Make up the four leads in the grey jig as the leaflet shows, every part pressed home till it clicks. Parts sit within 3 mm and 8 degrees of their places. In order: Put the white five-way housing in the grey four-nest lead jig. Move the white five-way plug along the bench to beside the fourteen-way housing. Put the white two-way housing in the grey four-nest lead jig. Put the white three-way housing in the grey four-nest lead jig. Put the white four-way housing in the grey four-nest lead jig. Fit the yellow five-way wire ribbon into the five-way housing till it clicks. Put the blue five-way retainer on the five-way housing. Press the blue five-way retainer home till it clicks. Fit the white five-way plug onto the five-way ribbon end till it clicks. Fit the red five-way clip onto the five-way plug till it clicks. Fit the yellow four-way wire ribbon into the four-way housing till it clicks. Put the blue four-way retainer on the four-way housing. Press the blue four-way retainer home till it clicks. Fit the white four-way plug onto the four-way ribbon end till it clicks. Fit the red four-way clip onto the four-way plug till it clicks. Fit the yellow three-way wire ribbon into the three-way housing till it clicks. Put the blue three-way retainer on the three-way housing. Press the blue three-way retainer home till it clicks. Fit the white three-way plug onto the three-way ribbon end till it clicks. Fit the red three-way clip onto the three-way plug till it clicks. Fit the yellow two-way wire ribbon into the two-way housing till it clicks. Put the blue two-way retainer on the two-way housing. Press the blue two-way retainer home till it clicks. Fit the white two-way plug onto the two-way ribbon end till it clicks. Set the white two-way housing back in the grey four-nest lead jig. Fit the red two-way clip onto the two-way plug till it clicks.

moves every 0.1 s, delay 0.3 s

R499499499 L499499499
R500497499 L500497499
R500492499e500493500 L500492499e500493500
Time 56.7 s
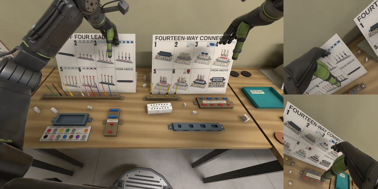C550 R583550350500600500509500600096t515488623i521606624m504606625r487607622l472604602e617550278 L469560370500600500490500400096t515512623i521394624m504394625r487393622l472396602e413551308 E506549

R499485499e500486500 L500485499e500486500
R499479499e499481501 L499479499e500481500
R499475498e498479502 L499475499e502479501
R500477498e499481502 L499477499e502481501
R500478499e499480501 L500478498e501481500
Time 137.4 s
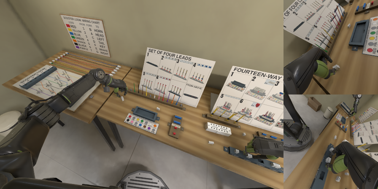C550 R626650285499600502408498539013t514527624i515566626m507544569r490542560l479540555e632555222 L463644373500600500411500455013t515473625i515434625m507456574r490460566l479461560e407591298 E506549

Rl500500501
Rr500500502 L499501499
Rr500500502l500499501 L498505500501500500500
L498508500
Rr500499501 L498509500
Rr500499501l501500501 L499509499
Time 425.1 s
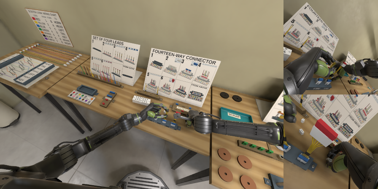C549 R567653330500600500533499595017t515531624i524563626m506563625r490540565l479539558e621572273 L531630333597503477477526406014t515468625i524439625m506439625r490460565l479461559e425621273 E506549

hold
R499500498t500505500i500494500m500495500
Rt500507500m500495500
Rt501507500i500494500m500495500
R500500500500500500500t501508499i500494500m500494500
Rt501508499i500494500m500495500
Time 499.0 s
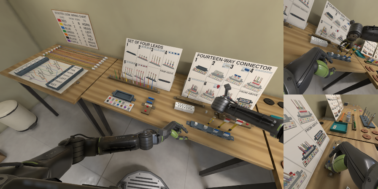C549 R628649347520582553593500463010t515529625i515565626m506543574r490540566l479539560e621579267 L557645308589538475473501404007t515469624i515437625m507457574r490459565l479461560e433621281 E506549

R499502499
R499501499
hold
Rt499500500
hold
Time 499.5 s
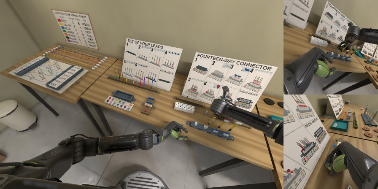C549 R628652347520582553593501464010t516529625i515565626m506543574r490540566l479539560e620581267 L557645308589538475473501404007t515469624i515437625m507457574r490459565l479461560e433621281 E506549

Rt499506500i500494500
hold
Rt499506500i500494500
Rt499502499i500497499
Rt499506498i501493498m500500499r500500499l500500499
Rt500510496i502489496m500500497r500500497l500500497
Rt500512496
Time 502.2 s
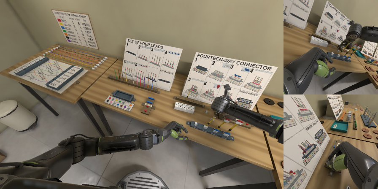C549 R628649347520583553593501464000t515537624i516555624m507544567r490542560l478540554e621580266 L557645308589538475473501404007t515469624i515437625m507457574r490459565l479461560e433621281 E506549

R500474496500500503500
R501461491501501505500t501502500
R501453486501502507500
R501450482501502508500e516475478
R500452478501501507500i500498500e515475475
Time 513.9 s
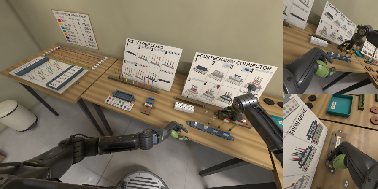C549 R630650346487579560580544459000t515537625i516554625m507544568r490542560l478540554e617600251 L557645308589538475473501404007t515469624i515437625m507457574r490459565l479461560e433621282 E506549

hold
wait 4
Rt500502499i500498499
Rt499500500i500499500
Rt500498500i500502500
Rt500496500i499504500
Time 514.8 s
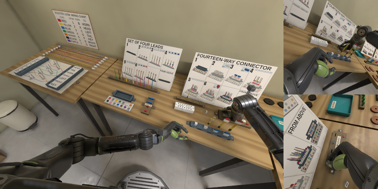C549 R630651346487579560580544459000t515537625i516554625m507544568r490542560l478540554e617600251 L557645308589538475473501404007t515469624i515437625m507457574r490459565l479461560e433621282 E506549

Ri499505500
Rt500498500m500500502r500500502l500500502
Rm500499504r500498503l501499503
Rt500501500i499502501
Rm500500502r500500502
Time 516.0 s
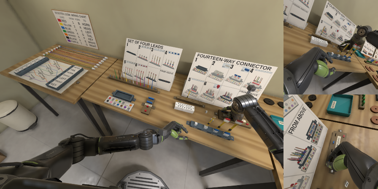C549 R630651346487579560580544459002t515533625i516558625m507543572r490540564l478539558e617600251 L557645308589538475473501404007t515469624i515437625m507457574r490459565l479461560e433621282 E506549

R494493501497497484500i500499500
R493495501497497483500i500496500
R494497500497498483500i500496500
R495500500497498484500i500497500
R495500500498498486500
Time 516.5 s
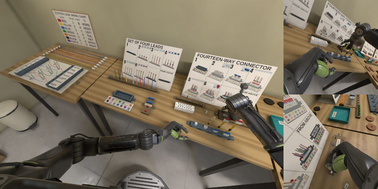C549 R629648346501583556588527460012t515529625i515569626m507543574r490540566l479539560e616601253 L557645308589538475473501404007t515469624i515437625m507457574r490459565l479461560e433621282 E506549

R496501500499498488500
R497500499499499493500
hold
hold
hold
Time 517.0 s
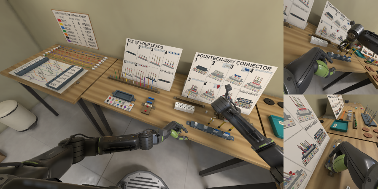C549 R628649346520582553593501463011t515528625i515565626m507543574r490540566l479539560e612603256 L557645308589538475473501404007t515469624i515437625m507457574r490459565l479461560e433621282 E506549

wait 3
R500501500
R500504501500500499500
R499505500
R499504499
R499503499
R499502499
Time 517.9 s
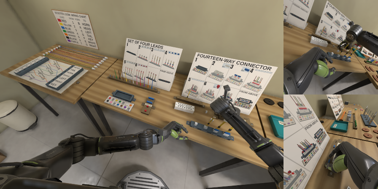C549 R628651347521582553593500463011t515528625i515565626m507543574r490540566l479539560e611604256 L557645308589538475473501404007t515469624i515437625m507457574r490459565l479461560e433621282 E506549

Re501498502
hold
hold
hold
hold
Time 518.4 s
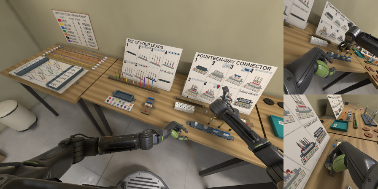C549 R628652347521582553593500463010t516529625i515565626m507543574r490540566l479539560e612604257 L557645308589538475473501404007t515469624i515437625m507457574r490459565l479461560e434621282 E506549

Rt498499500
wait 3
R498500499
hold
Rt498499500
Rt497498500
hold
Rt498504500i500494500
Rt499504500
Ri501494500
Rt499505500i500495500
Rt499502499i500496499
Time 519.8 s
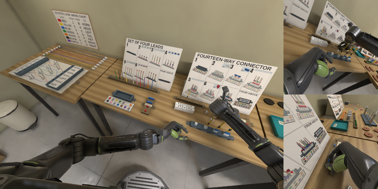C549 R628652347521582553593500463006t516531625i515561626m507543574r490540566l479539560e612604257 L557645308589538475473501404007t515469624i515437625m507457574r490459565l479461560e433621282 E506549

Rt500504499i501494498m500500498r500500498l500500498
Rm500500497r500500497
Ri501496499m500500497l500500497
Rt499505499m500500497r500500497
hold
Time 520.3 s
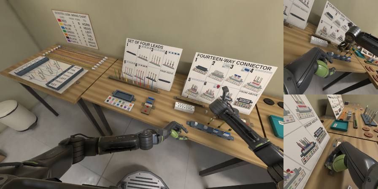C549 R628652347521582553593500463005t516531625i516559626m507543573r490540565l479539558e612604257 L557645308589538475473501404007t515469624i515437625m507457574r490459565l479461560e434621282 E506549

Rm500500498r500501498l500501499
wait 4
Rt499502499i500498499
Rt500499500i500499500
Rt500498500i500502500
Rt500496500i500504500
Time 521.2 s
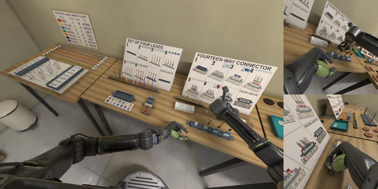C549 R628652347521582553593500463005t516532625i516559626m507543569r490541561l478540555e612604257 L557645308589538475473501404007t515469624i515437625m507457574r490459565l479461560e434621282 E506549

Rt500496500i500505500
hold
Rt499496500i499504500
hold
Rt499500500
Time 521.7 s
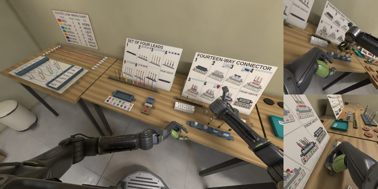C549 R628652346521582553593500463008t517529624i516562626m507543569r490541561l478540555e612604257 L557645308589538475473501404007t515469624i515437625m507457574r490459565l479461560e433621282 E506549

Rt500502500
R500499499501500501500i499503501
R500499499501500503500
R501500498501500504500
R502501498501500504500
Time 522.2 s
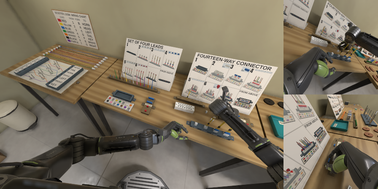C549 R628652346521582553593500463011t516527624i516564625m507543569r490541561l478540555e612604257 L557645308589538475473501404007t515469624i515437625m507457574r490459565l479461560e433621282 E506549

R501501498501501503500
Ri499505501
hold
hold
Ri498506501
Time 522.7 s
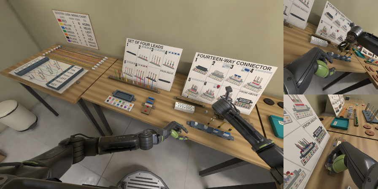C549 R629652346517582555593506463010t516528624i516563625m507543569r490541561l478540555e613603255 L557645308589538475473501404007t515469624i515437625m507457574r490459565l479461560e434621282 E506549

hold
Ri498507501
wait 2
R500502498499500497500i499507501
R499502498497500494500i499507501
R499501499497500494500
R499501500498500496500i499507501
R500501499499500498500i499505501
Ri499502501
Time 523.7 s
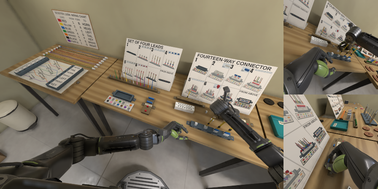C549 R629652346522582553593499463012t517528624i515566626m507543569r490541561l478540555e612604257 L557645308589538475473501404007t515469624i515437625m507457574r490459565l479461560e434621282 E506549

Rt498501500i500498500m499500506r500499505l501499504
Rt498505499i500492498m499500504r500499504l501499503
Ri501491498m500500501r500500501l500500501
Rm500500498r500501498l500500498
Rt498503499m500500497r500500497
Rr500501498l500500498
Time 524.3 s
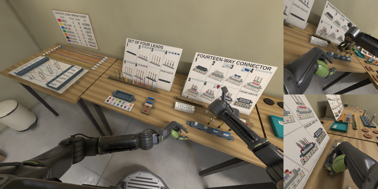C549 R629652346523582552593497463012t517528624i515567626m506543573r490540564l479539558e611604257 L557645308589538475473501404007t515469624i515437625m507457574r490459565l479461560e434621282 E506549

Rm500501498
Rr500501499
Rt498503500i500498499
hold
hold
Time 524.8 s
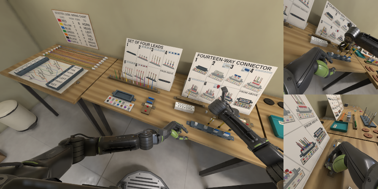C549 R629652346523582552593498463006t517531624i516560625m506544569r490541561l478540556e611604257 L557645308589538475473501404007t515469624i515437625m507457574r490459565l479461560e434621282 E506549

Ri500499500
hold
hold
R500500499t498504499i500497499m500500499r500500499l501501499
R500499499
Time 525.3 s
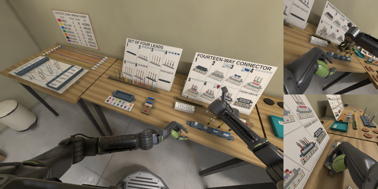C549 R629652346523582553593498463005t517532624i516560625m506544569r490542561l478540555e611604257 L557645308589538475473501404007t515469624i515437625m507457574r490459565l479461560e434621282 E506549

R499498500
R499497500
R499496499i500498500
R499496499500500499500
Rt500503499
Ri500497499
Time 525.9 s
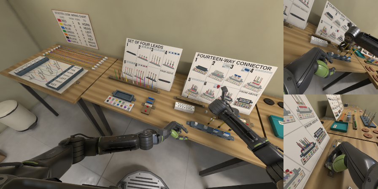C549 R629652346523582552593497463005t516532624i516560625m506544568r490542560l479541555e611604257 L557645308589538475473501404007t515469624i515437625m507457574r490459565l479461560e434621282 E506549

hold
hold
hold
hold
Rt501503500
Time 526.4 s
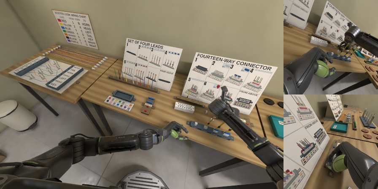C549 R629651346524582552593497463004t516533623i516559625m506544568r490542560l479541554e611604257 L557645308589538475473501404007t515469624i515437625m507457574r490459565l479461560e433621282 E506549

hold
hold
hold
R499499499
R498500499500499501500
Rt500502500i500499500m500500501r500500501l500499501
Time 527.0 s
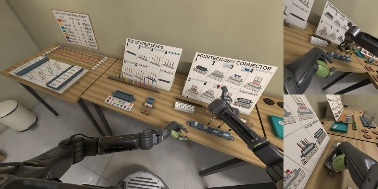C549 R629651346524582552593497463003t517533624i516559625m506544568r490542560l479541554e611604257 L557645308589538475473501404007t515469624i515437625m507457574r490459565l479461560e433621282 E506549

R499501499t500501500
Rm500500502
Rr500499501l500500501
Ri500499500
hold
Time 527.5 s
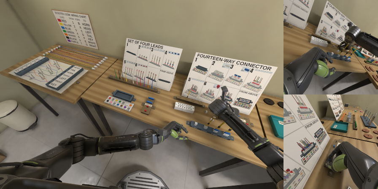C549 R628652346523582552593497464004t517533624i516560625m506544568r490541561l479540555e611604257 L557645308589538475473501404007t515469624i515437625m507457574r490459565l479461560e433621282 E506549

Rt500501500
Ri500499500
Rt500499500i500501500
Rt500497500i500503500
Rt500496500i500503500
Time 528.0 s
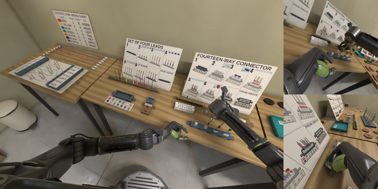C549 R628652346523582552593498464005t517532625i516561625m506544570r490540562l478540556e611604257 L557645308589538475473501404007t515469624i515437625m507457574r490459565l479461560e433621282 E506549

hold
hold
Rt499498500
Rt499498500
hold
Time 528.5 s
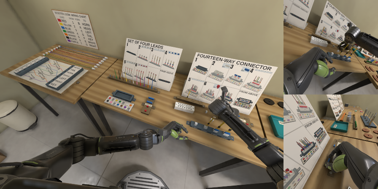C549 R628652346523582552593498464009t517530624i516564626m506544570r490540562l478540556e611604257 L557645308589538475473501404007t515469624i515437625m507457574r490459565l479461560e433621282 E506549

hold
R499492499t499498500
R499486499500501499500t498498500
R499488499t499500500m500500501r500500501l500500501
Rt499501500i499501500m500500502r500500502l500500502
Rm500499503
Rm500499503r500500502l500500502
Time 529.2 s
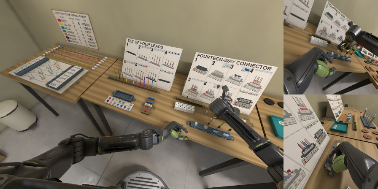C549 R628649346524582552593497463012t516527624i516564626m506544570r490540562l478540556e612603257 L557645308589538475473501404007t515469624i515437625m507457574r490459565l479461560e433621282 E506549

Ri500501500m500500501r500500502
Rt500496501i500506501
Rt499484502i499519502m500501500
Rt499471501i499530500m500500501l501500500
Rt500467498i500529497
Rt500475496i501521496l501499501
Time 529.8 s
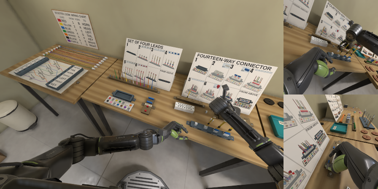C549 R628648346524582552593497463015t515526625i515569626m507544573r490540565l478540559e612603257 L557645308589538475473501404007t515469624i515437625m507457574r490459565l479461560e433621282 E506549

hold
Rt500495499
hold
hold
hold
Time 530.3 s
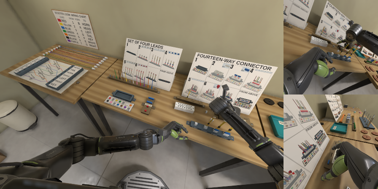C549 R628648346524582552593497463070t515489623i515605624m507544574r490540566l479539560e612603257 L557645308589538475473501404007t515469624i515437625m507457574r490459565l479461560e433621282 E506549

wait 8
R500499500497500502500t500510502i500484501
R501499501494500504500t500511501i500483497
R501499503491500505500t500513500i500485494
R501501503489501506500t500510495i501487483
R501501502489501506500t500511490i501489487
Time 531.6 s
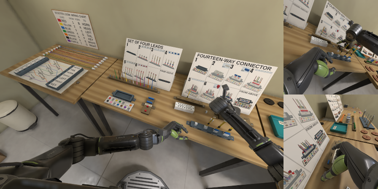C549 R629649346522584549593498463061t515494624i515595625m507544574r490540566l479539560e612603258 L557645308589538475473501404007t515469624i515437625m507457574r490459565l479461560e433621282 E506549

R501501501491500505500t501512484i501490491
R500505500494500503500t501510487i501491498
R499509499t501511492i501494500e498499505
R499506499t501510497i501495500
R500500499t500505499
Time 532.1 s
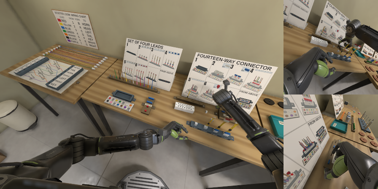C549 R629650347514593534593500463033t516512615i516576608m507544574r490540566l479539560e609601264 L557645308589538475473501404007t515469624i515437625m507457574r490459565l479461560e433621282 E506549

hold
hold
Rt501503500
hold
Rt501502500i500499500
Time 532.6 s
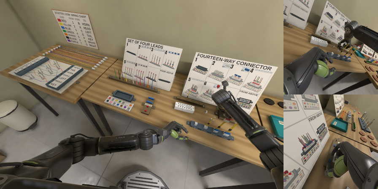C549 R629653347513594532593500462017t516523607i517568608m507544574r490540566l479539560e609601265 L557645308589538475473501404007t515469624i515437625m507457574r490459565l479461560e433621282 E506549

Rt500500499i500497499l500500499
Rt500501500i500499500
Ri500501500
hold
Ri500501500
hold
R499499499
